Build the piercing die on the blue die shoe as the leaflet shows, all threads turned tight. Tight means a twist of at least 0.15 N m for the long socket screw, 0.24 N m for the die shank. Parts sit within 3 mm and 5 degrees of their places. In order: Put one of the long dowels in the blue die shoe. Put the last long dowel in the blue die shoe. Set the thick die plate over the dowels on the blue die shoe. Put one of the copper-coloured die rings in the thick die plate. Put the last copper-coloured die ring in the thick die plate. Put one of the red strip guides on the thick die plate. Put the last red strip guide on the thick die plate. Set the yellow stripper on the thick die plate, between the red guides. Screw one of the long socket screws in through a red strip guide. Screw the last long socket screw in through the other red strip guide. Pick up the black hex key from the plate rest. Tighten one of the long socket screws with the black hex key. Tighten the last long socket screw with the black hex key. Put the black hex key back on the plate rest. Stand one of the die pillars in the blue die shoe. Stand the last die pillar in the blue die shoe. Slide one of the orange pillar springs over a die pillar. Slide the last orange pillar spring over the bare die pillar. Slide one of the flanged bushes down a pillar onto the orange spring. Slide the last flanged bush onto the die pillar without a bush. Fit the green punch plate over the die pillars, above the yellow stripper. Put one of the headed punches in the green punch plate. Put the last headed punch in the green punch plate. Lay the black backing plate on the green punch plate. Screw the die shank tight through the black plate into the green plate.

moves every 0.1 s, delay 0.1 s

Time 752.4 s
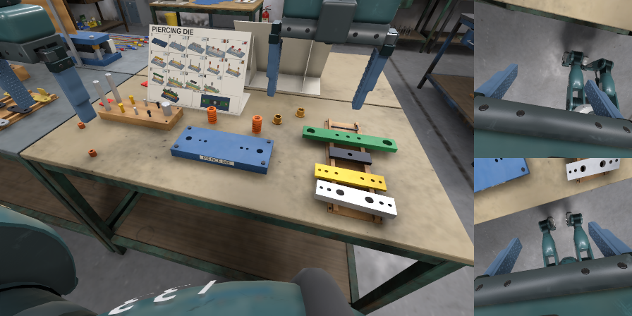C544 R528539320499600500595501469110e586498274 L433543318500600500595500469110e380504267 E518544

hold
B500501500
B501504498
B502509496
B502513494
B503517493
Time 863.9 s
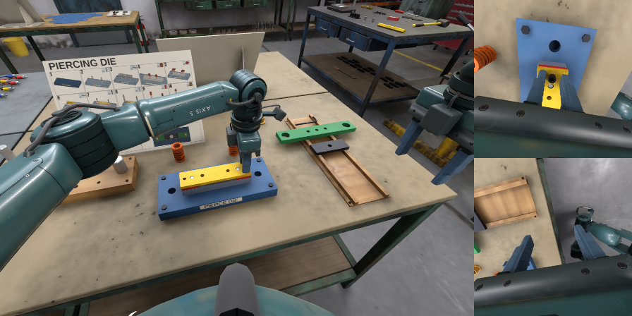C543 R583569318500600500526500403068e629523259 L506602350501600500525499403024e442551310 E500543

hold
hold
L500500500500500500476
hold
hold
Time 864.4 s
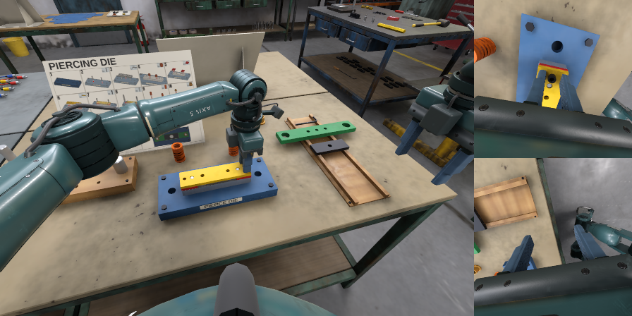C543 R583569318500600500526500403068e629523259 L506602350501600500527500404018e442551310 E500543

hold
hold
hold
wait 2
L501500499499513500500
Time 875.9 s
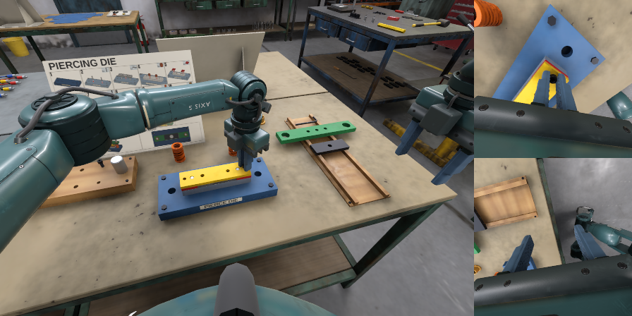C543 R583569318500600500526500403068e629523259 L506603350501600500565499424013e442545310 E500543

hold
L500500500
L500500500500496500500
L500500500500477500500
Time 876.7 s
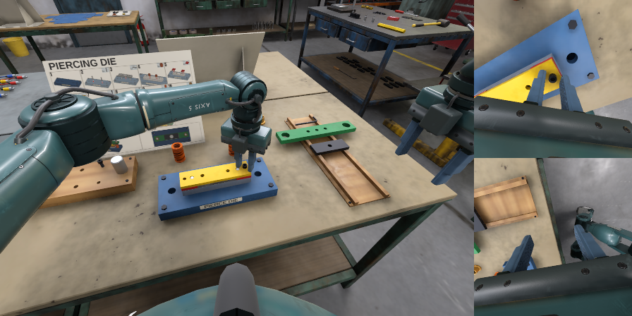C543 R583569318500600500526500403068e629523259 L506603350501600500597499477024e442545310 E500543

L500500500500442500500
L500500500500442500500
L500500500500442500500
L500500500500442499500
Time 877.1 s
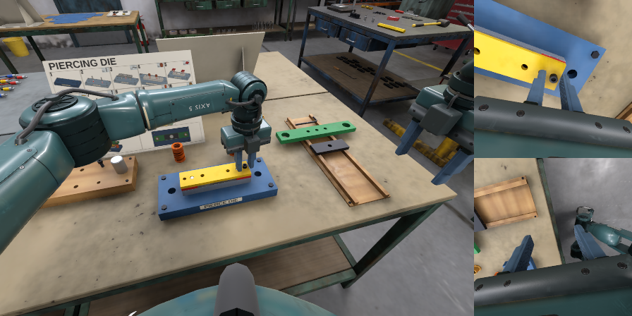C543 R583569318500600500526500403068e629523259 L506603350501600500582499557024e442545310 E500543

L500500500500442499500e499505500
L500500500500442500500
L500500500500442500500
L500500500500442500500
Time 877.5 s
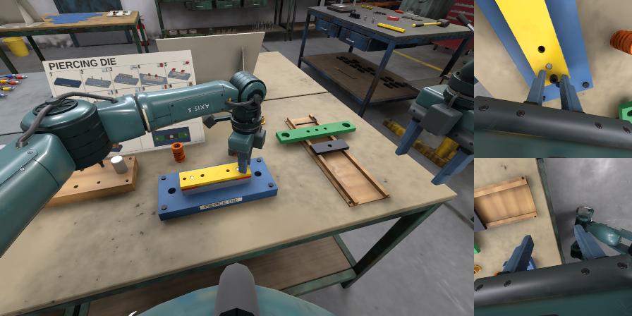C543 R583569318500600500526500403068e629523259 L506603350501600500512499599024e442547310 E500543

L500500500500443500500
L500500500499443500500
L500500500500442500500
L500500500500442500500
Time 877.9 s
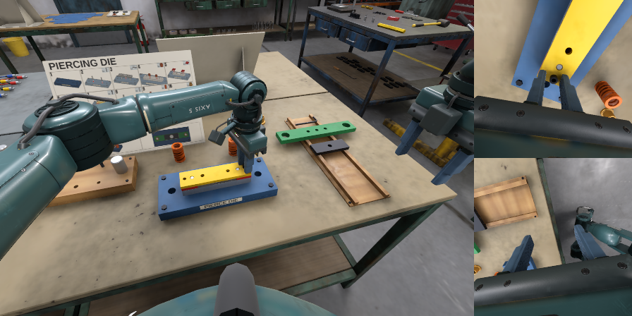C543 R583569318500600500526500403068e629523259 L506603350501600500435501576024e442548310 E500543

L500500500500442500500
L500500500500442500500
L500500500500442500500
L500500500499443500500
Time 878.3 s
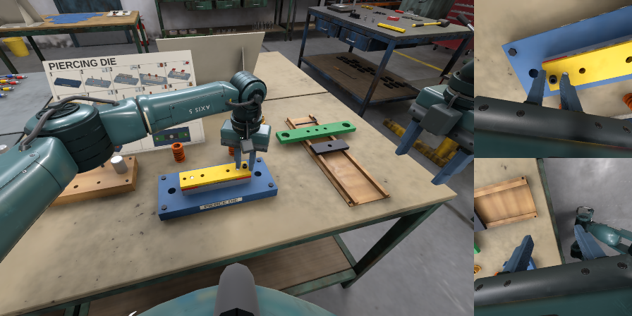C543 R583569318500600500526500403068e629523259 L506603350501600500400501502024e442548310 E500543

L500500500499442500500
L500500500500442501500
L500500500500442501500
L500500500500442500500
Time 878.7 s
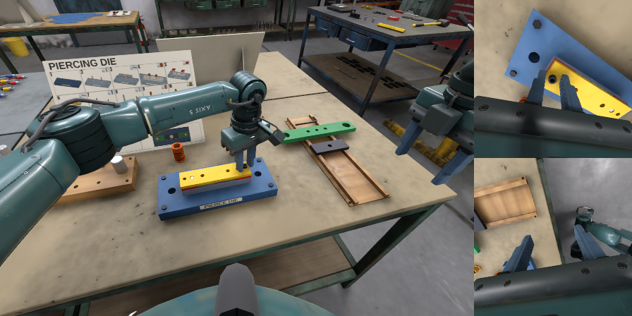C543 R583569318500600500526500403068e629523259 L506603350501600500432500427024e442549310 E500543

L500500500500442500500
L500500500500443500500
L501500500500446500500
L500500500500465500500
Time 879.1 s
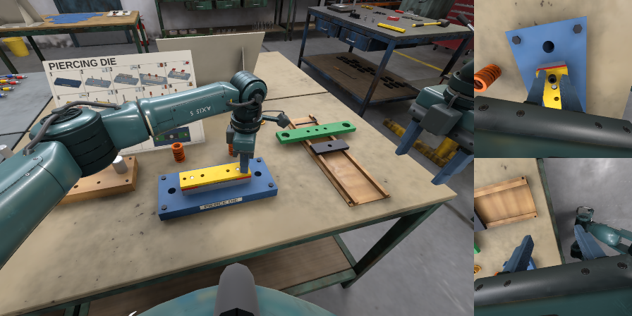C543 R583569318500600500526500403068e629523259 L506603350501600500517500401024e442551310 E500543

hold
L500500499500498500500
hold
L500500500
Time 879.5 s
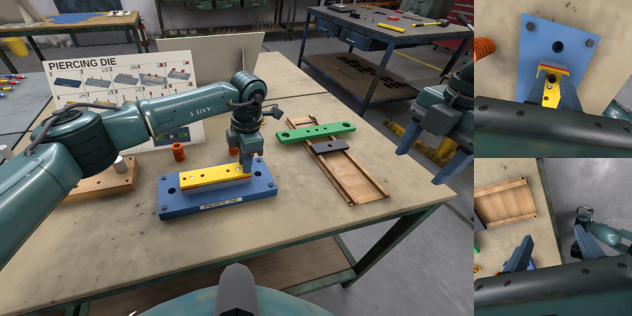C543 R583569318500600500526500403068e629523259 L506603350501600500529500404024e442551310 E500543

L500500500500500500476
L500500500
hold
hold
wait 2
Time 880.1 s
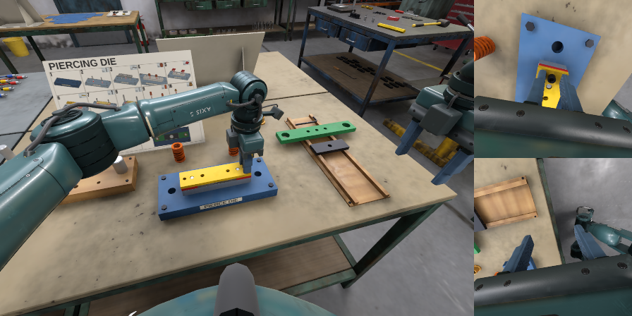C543 R583570318500600500526500403068e629523259 L506603350501600500529500404013e442551310 E500543

hold
hold
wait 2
L501500499499504500500
L501500499499524500500
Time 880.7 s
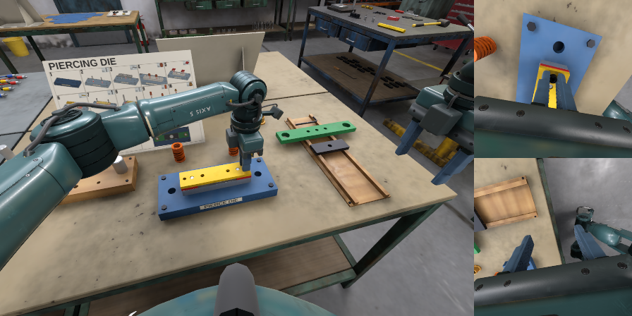C543 R583569318500600500526500403068e629523259 L506603350501600500528500404012e442551310 E500543

L501500499500545500500
L501500499500556500500
L500500499500558500500
L500500499500559500500
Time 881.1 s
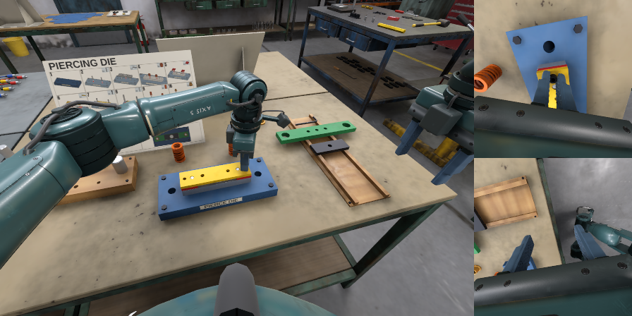C543 R583569318500600500526500403068e629523259 L506603350501600500467500406012e442549310 E500543

L501500499500559500500
L501500499500559500500
L501500499500558500500
L500501499500558500500
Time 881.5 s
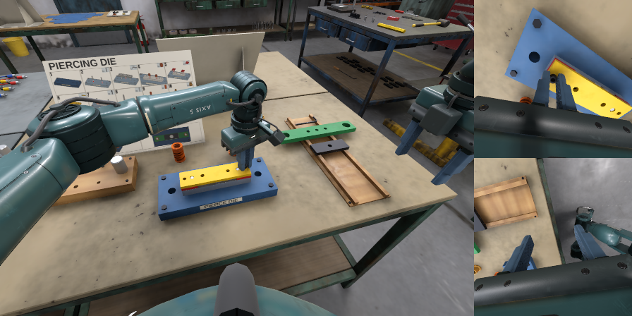C543 R583569318500600500526500403068e629523259 L506603350501600500408501462012e442548310 E500543

L500501499500559500500
L500501499500559500500
L500501499500559500500
L500501499500559500500
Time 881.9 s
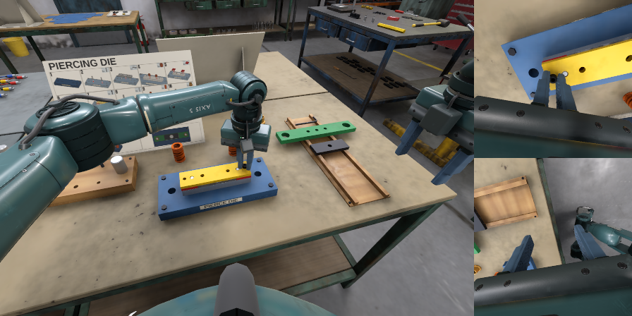C543 R583570318500600500526500403068e629523259 L506603350501600500410501543012e442547310 E500543

L500501499500558500500
L500501499500559500500
L500501499500558500500
L500501499500559500500
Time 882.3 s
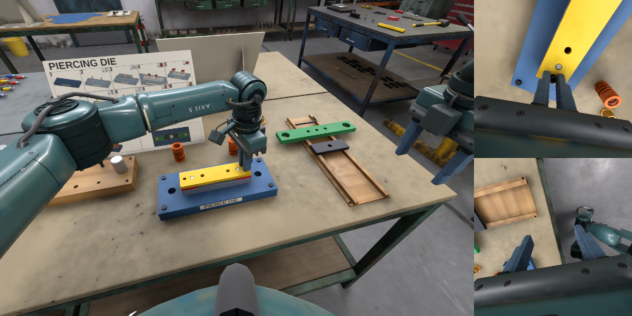C543 R583570318500600500526500403068e629523259 L506603350501600500472500596012e442546310 E500543

L500501499500559500500
L500501499500559500500
L500501499500558500500
L500501499500558500500
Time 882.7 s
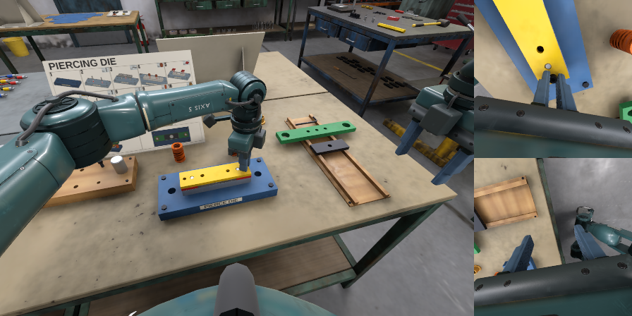C543 R583570318500600500526500403068e629523259 L506603350502600500552499585012e442546310 E500543

L500501499500558500500
L500501499500559500500
L500501499500558500500
L500501499500558500500
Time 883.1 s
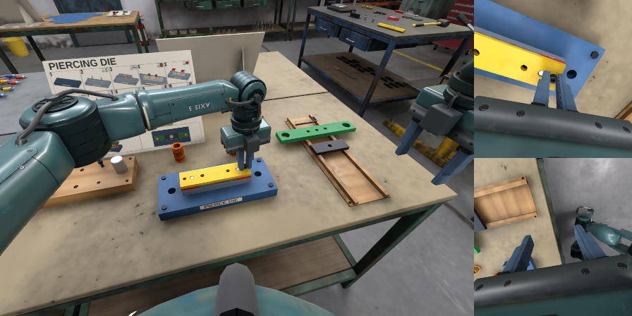C543 R583570318500600500526500403068e629523259 L506603350501600500598499518012e442545310 E500543

L500501499500559500500
L500501499500559500500
L500501499500555500500
L500501499500535500500
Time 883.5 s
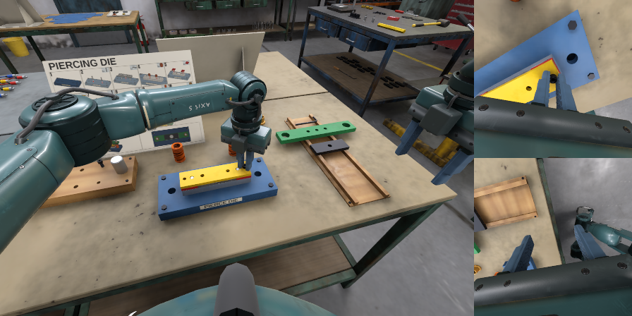C543 R583570318500600500526500403068e629523259 L506603350501600500574499432012e442545310 E500543

L500501499500514500500
hold
hold
L500501499500500500512
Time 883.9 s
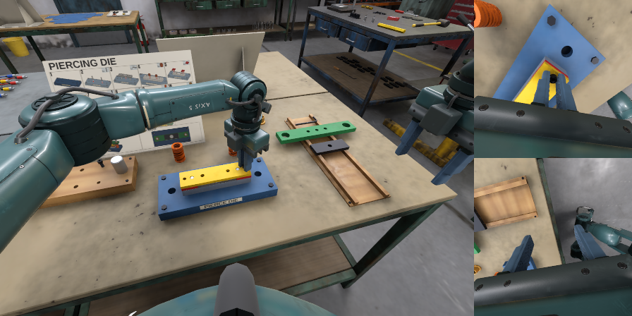C543 R583569318500600500526500403068e629523259 L506603350501600500565499424012e442545310 E500543

hold
hold
hold
L500500500500496500500
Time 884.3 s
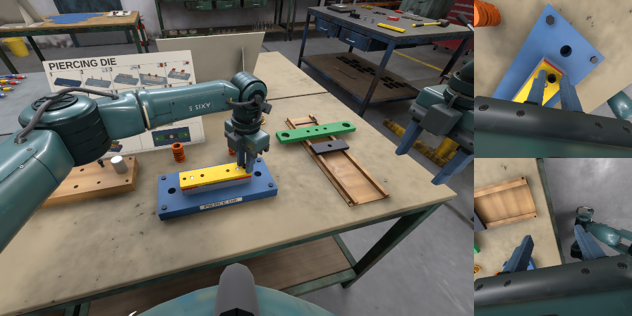C543 R583569318500600500526500403068e629523259 L506603350501600500565499424024e442545310 E500543

L500500500500478500500
L500500500500458500500
L500500500500448500500
L500500500500446500500
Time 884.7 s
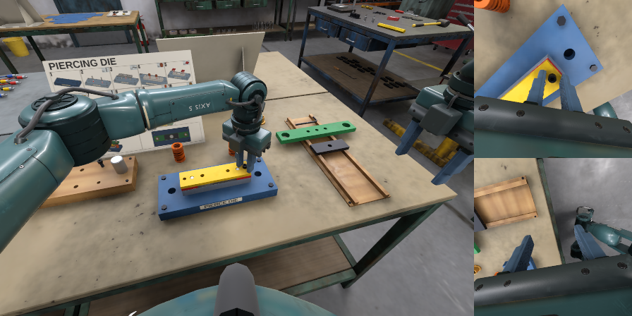C543 R583569318500600500526500403068e629523259 L506603350501600500593499464024e442545310 E500543

L500500500500446500500
L500501500500446500500
L500501500500446499500
L500500500500446499500
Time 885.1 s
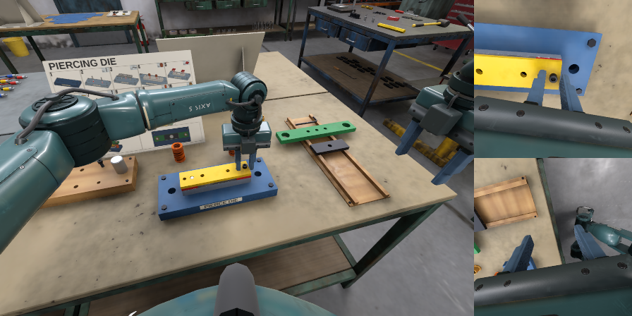C543 R583569318500600500526500403068e629523259 L506603350501600500595499531024e442545310 E500543

L501500500500446500500
L501500500500446500500e502506500
L500500500500446500500
L499501500500446500500
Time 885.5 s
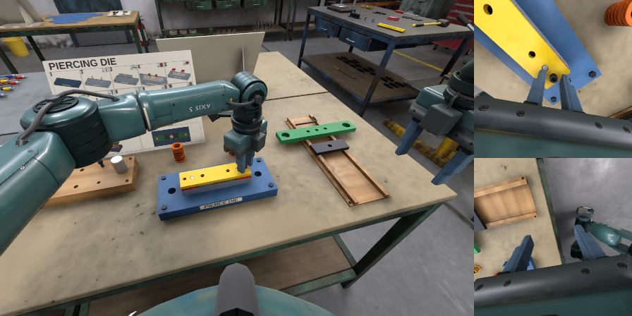C543 R583569318500600500526500403068e629523259 L506603350501600500546499589024e442547310 E500543

L500501500500446500500
L500500500500446500500
L501500500500446500500
L500500500500445500500
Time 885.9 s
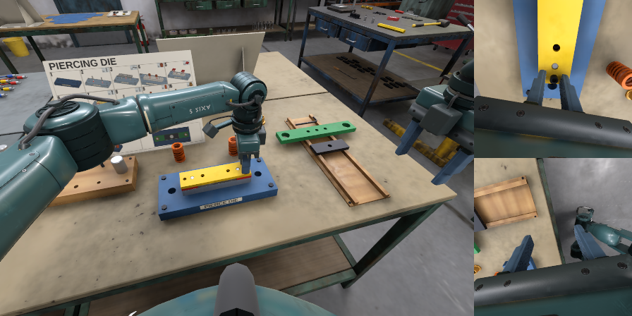C543 R583569318500600500526500403068e629523259 L506603350501600500461500592024e442548310 E500543

L500501500500446500500
L500501500500446500500
L500500500500446500500
L500501500500446500500
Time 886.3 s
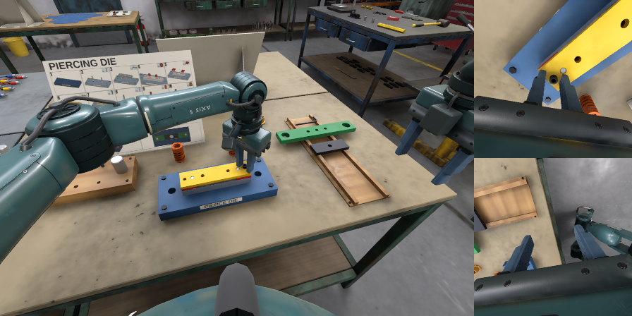C543 R583569318500600500526500403068e629523259 L506603350501600500411501546024e442548310 E500543

L500500500500446500500
L500500500500446500500
L500500500500446500500
L500500500500446500500
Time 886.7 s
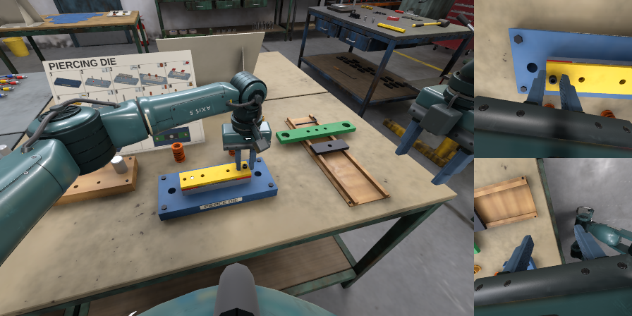C543 R583569318500600500526500403068e629523259 L506603350501600500405501470024e442549310 E500543

L500500500499446500500
L500500500499446500500
L500500500500446500500
L500500500500446500500
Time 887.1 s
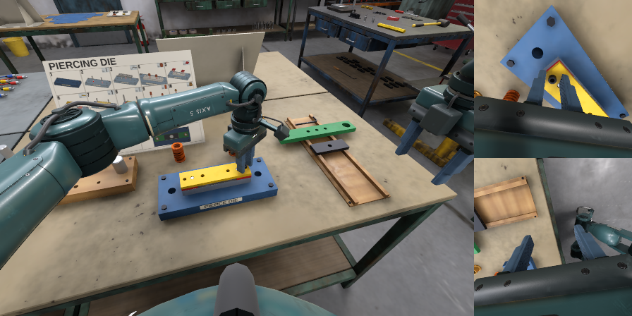C543 R583569318500600500526500403068e629523259 L506603350501600500462500407024e442551310 E500543

L500500500500446500500
L500501500500450501500
L500501500500468500500
L500500500500487500500
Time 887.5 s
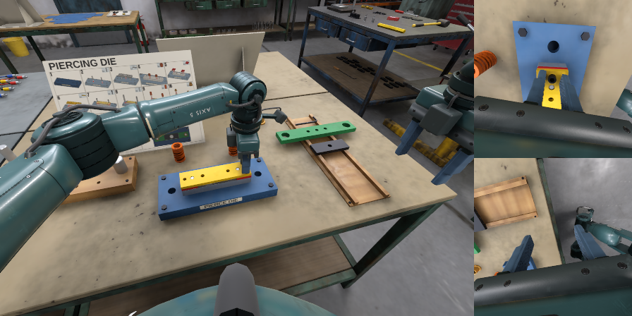C543 R583569318500600500526500403068e629523259 L506603350501600500524500403024e442552310 E500543

hold
hold
L500500500500501500476
hold
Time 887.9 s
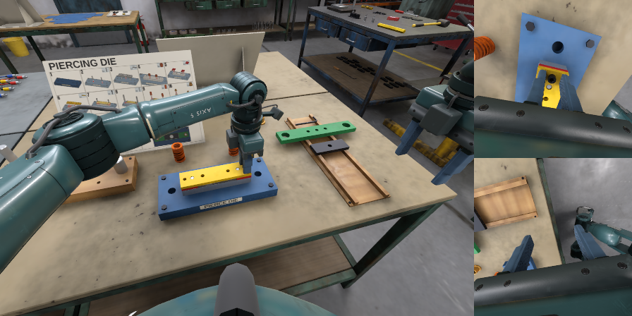C543 R583569318500600500526500403068e629523259 L506603350501600500529500404018e442552310 E500543

hold
hold
hold
hold
L501500499499504500500
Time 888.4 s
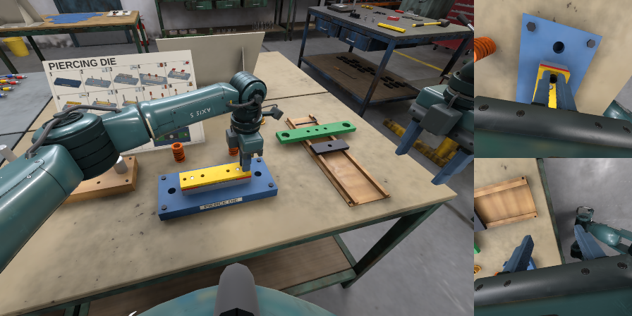C543 R583569318500600500526500403068e629523259 L506603350501600500529500404012e442552309 E500543

L501500499499523500500
L501500499500544500500
L500500498500555500500
L500500498500558500500
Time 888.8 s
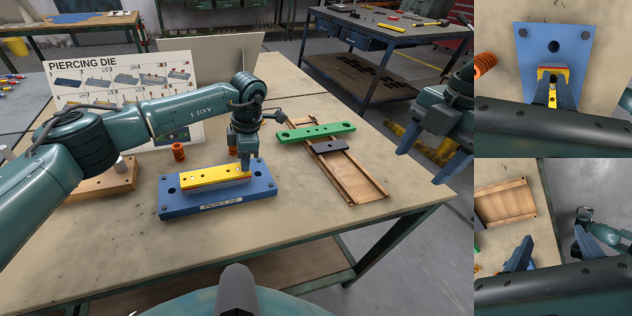C543 R583569318500600500526500403068e629523259 L506603350501600500487500401012e442551310 E500543

L500501499500558500500
L500501499500558500500
L500501499500558500500
L500501499500558500500
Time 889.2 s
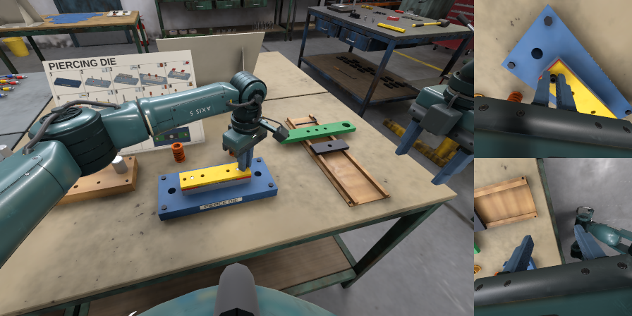C543 R583569318500600500526500403068e629523259 L506603350501600500413501451012e442549310 E500543

L500501499500558500500
L500501499500558500500
L500501499500558500500
L500501499500558500500
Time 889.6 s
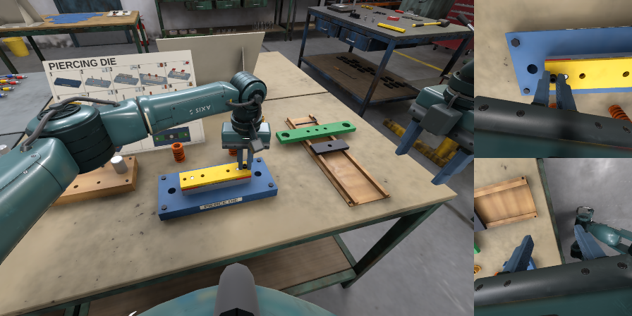C543 R583569318500600500526500403068e629523259 L506603350501600500402501521012e442548310 E500543

L500501499500557500500
L500501499500557500500
L500501499500558500500
L500501499500558500500
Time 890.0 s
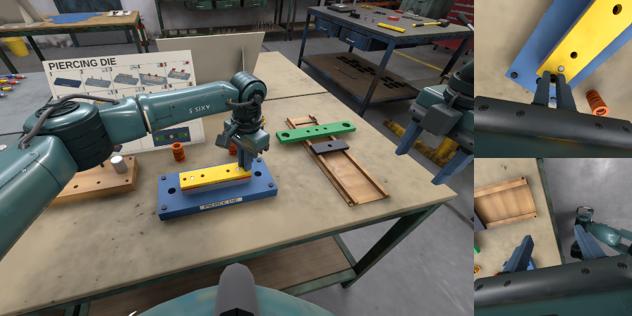C543 R583569318500600500526500403068e629523259 L506603350501600500450500586012e442547310 E500543

L500501499500557500500
L500501499500558500500
L500501499500558500500
L500501499500557500500
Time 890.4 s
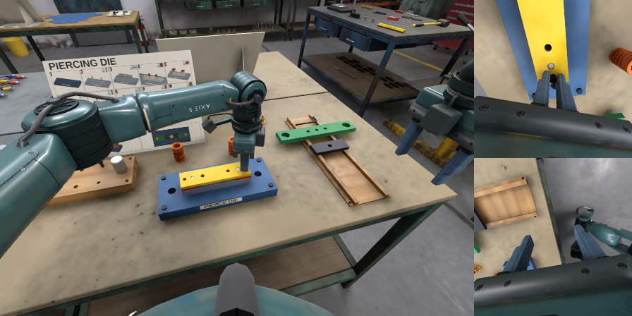C543 R583569318500600500526500403068e629523259 L506603350501600500540499592012e442546310 E500543

L500501499500557500500
L500501499500557500500
L500501499500558500500
L500502499500558500500
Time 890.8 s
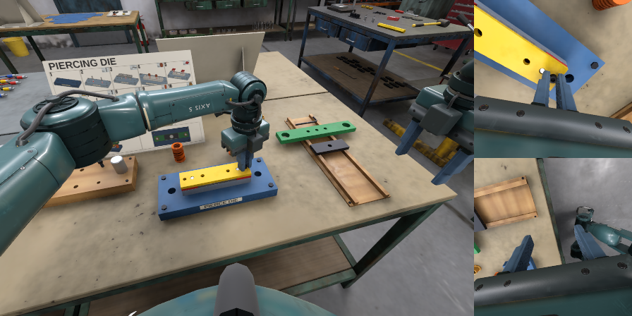C543 R583569318500600500526500403068e629523259 L506603350501600500590499543012e442546310 E500543

L500502499500559500500
L500502499500555500500
L500502500500535500500
hold
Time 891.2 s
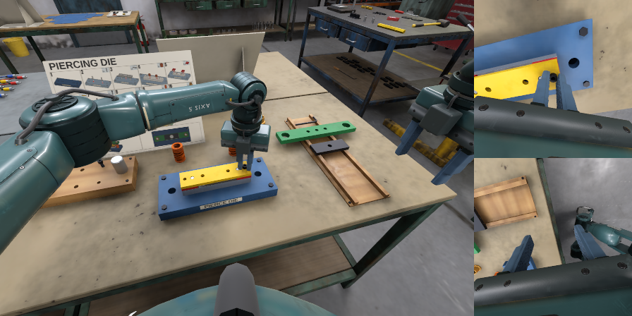C543 R583569318500600500526500403068e629523259 L506603350501600500594499467012e442545310 E500543

hold
hold
L501502501500500500518
hold
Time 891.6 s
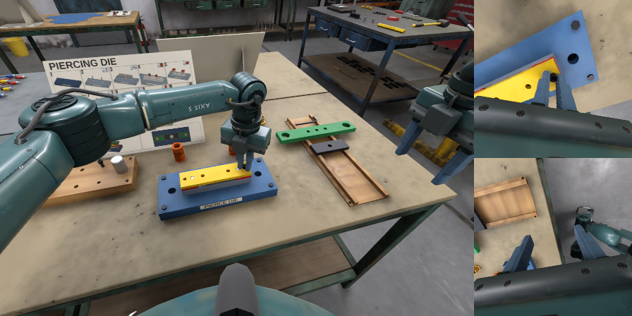C543 R583569318500600500526500403068e629523259 L506603350501600500592499462017e442545310 E500543

hold
hold
hold
hold
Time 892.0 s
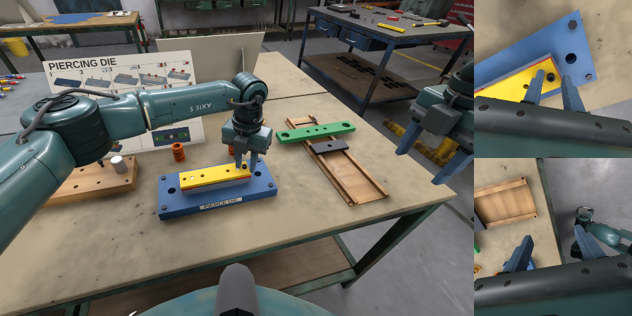C543 R583569318500600500526500403068e629523259 L506603350501600500592499461029e442545310 E500543

L498492501500499500504
L496482502500498500500
L488476502500492500500
L476478502500485500500
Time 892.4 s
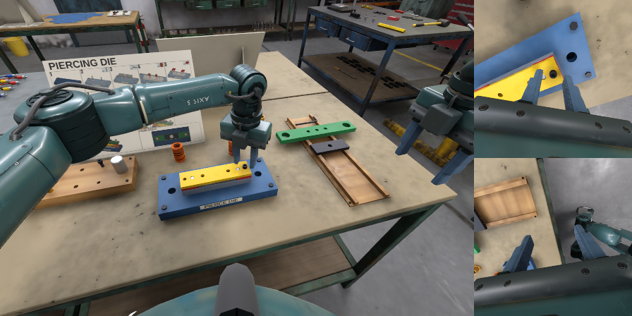C543 R583569318500600500526500403068e629523259 L504597350501600500594499466033e440542310 E500543

L463485504500477500500
L454493504500472500500
L449498505500469500500
L448500505500468500500
